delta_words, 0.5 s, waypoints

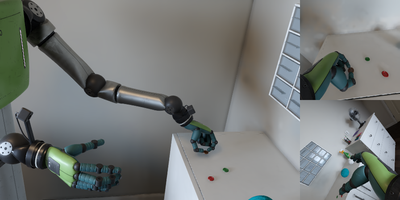R -70 431 546, 90 7 44, 44 3 -90, 96, tips 15 -12 123, 21 106 124, 4 106 125, -13 107 122, -28 104 102. L 261 656 886, 18 85 -50, -93 -1 -36, 7, tips 18 -30 107, 18 -62 108, 6 -43 67, -10 -41 60, -22 -41 54. Camera 674, 3 45 89, 100 -7 0

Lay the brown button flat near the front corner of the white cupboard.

L left 5 up 5 away 17 ccw 1 close 3t500499499i500503499m500500500r500500500l500500500
